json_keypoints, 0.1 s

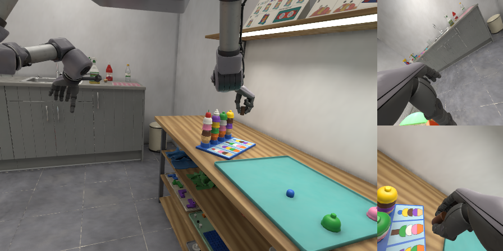R 523 -447 990, 0 0 -100, 25 -97 0, 16, tips 15 30 124, 22 61 126, 5 60 125, -12 41 60, -27 39 55. L 312 333 1008, 9 22 -97, -76 -61 -21, 96, tips 15 12 123, 26 -105 124, 5 -106 125, -16 -106 122, -40 -102 103. Base. Camera -623 -117 1211, 96 -5 -27, -3 -100 8
{"right": {"points": [523.0, -446.9, 1110.5, 518.8, -429.4, 990.5, 527.8, -464.2, 990.4], "thumb": [15.2, 29.9, 124.2], "index": [21.7, 61.2, 125.6], "middle": [5.0, 60.2, 125.4], "ring": [-11.5, 41.3, 60.0], "little": [-27.4, 38.7, 54.6]}, "left": {"points": [301.3, 307.4, 1124.4, 268.0, 297.8, 995.7, 356.3, 369.0, 1019.8], "thumb": [15.0, 12.0, 123.1], "index": [25.9, -105.4, 124.4], "middle": [5.0, -106.2, 125.3], "ring": [-16.1, -106.3, 121.7], "little": [-39.7, -102.0, 103.2]}, "base": [0.0, 0.0, 0.000]}

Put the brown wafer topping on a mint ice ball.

{"right": {"points": [567.1, -408.8, 1134.4, 564.1, -398.6, 1014.5, 570.5, -418.9, 1014.4], "thumb": [15.9, 36.2, 122.8], "index": [21.7, 57.6, 123.9], "middle": [5.0, 56.8, 124.1], "ring": [-11.4, 41.3, 60.0], "little": [-27.1, 38.8, 54.5]}, "left": {"points": [301.1, 307.5, 1124.7, 267.8, 297.7, 996.1, 356.1, 369.0, 1020.0]}, "base": [-0.1, 0.1, 0.000]}
